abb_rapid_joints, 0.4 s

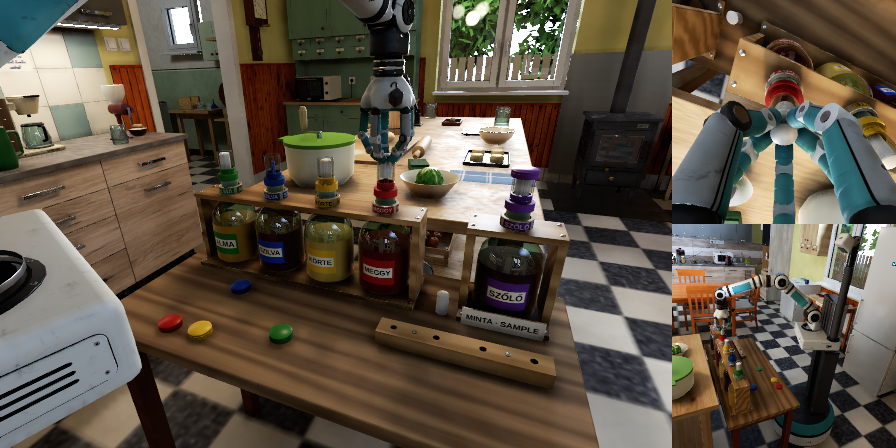R joints -4 42 68 0 70 -76, 717 52 323, 0 0 -100, 17 99 0, 19, tips 0 -17 147, 17 -5 147, 11 15 146, -10 14 147, -17 -5 147. Torso joints 693. Base. Camera 117 -390 491, 65 65 -40, 69 -72 -3
MoveAbsJ [-4.5,41.8,68.1,-0.1,70.1,-75.8], vmax, fine, tool0;
g_MoveTo 19.3;
Set_thumb [0.0,-17.4,147.1];
Set_index [16.6,-5.3,147.1];
Set_middle [10.7,14.5,145.7];
Set_ring [-10.1,14.3,147.0];
Set_little [-17.1,-5.4,147.3];
Set_torso [693.3];
Set_base [0.0,0.0,0.0];

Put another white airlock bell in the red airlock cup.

MoveAbsJ [-4.5,41.6,67.7,0.0,70.8,-75.8], vmax, fine, tool0;
g_MoveTo 22.3;
Set_thumb [0.0,-19.2,146.5];
Set_index [18.8,-5.6,146.8];
Set_middle [10.7,15.5,145.7];
Set_ring [-10.8,16.2,146.7];
Set_little [-18.1,-5.5,147.3];
Set_base [0.0,-0.1,0.0];
